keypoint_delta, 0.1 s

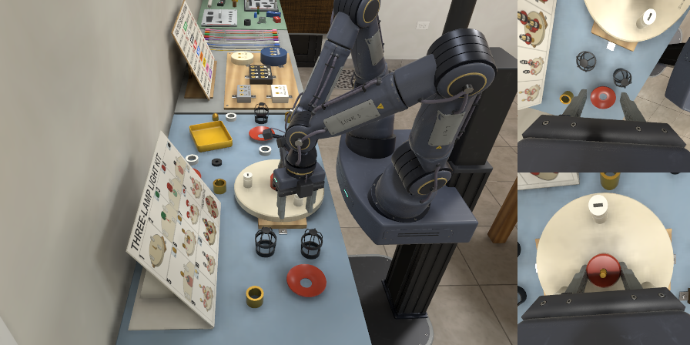R 85 792 990, -26 97 -1, -5 0 100, 56. L 105 681 734, 0 100 0, 95 0 32, 62. Base. Camera 854, 1 61 79, 100 -2 0

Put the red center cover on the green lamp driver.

R500501501501499483500499515 L500500500490500497509500503 B500500500
